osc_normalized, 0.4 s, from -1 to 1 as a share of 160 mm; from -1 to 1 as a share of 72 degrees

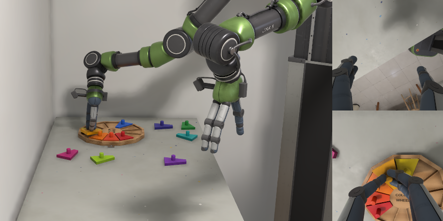R 287 -727 50, 8 -6 -99, -71 -70 -2, 2, tips 0 -10 145, 12 7 147, -12 11 147. L 683 29 276, 0 0 -100, -100 0 0, 126, tips 0 75 145, 12 -74 147, -12 -74 147. Base. Camera 1763 577 680, -80 -53 -28, -56 83 3

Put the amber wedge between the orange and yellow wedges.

[-0.006, 0.002, -0.045, 0.018, 0.047, -0.001, 1.00, 0.000, 0.000, 0.000, 0.000, 0.009, 0.000, 0.000, 0.000, 0.000, 0.000, 0.000, 0.000, 0.000, 0.000, 0.000, -1.00, 0.000, 0.000, 0.000, 0.000, 0.000, 0.000, 0.000, 0.000, 0.000, 0.000, 0.000, 0.000]
